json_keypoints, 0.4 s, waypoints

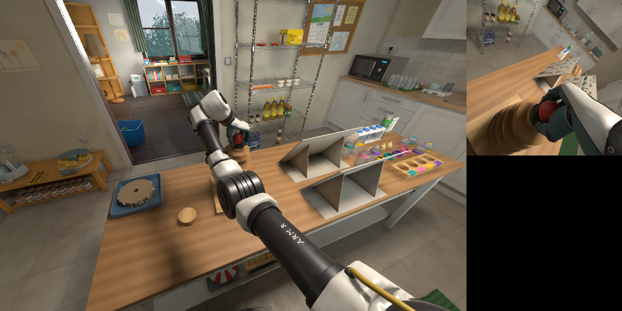R 660 -262 311, 1 -1 -100, 26 -96 1, 31, tips 12 23 124, 24 67 126, 4 71 126, -13 62 121, -28 64 109. Base. Head -20 36. Camera 85 -33 706, 75 -28 -60, -34 -94 0
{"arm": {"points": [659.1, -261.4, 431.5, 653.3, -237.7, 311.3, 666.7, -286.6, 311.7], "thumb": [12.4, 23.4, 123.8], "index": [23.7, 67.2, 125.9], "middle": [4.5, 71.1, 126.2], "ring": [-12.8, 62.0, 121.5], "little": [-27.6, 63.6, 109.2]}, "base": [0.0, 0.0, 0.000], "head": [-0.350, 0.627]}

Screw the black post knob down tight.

{"arm": {"points": [657.6, -261.5, 431.5, 648.7, -226.8, 311.6, 666.9, -296.0, 311.5], "thumb": [13.8, 11.2, 123.6], "index": [23.3, 79.8, 125.2], "middle": [4.6, 83.8, 125.5], "ring": [-12.8, 77.2, 121.5], "little": [-27.7, 77.9, 109.2]}, "base": [-0.2, 0.1, 0.000]}
